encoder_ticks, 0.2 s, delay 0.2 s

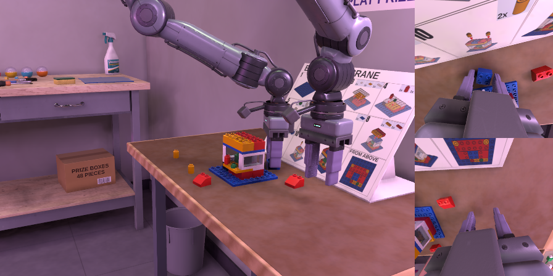R joints 58 17 -96 50 -58 -13 97, 517 -180 63, 0 0 -100, 39 -92 0, 43. L joints 23 -11 -19 44 7 -70 6, 499 51 23, 0 0 -100, -17 -99 0, 43. Torso joints 638. Base. Camera 148 -866 332, 18 95 -25, 98 -18 1
2706,2246,956,2611,1387,1898,3151,43,2306,1921,1828,2554,2124,1257,2118,43,638,0,0,2048

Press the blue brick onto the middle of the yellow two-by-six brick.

2706,2246,956,2611,1387,1899,3151,43,2307,1921,1828,2553,2124,1257,2118,23,638,0,0,2048
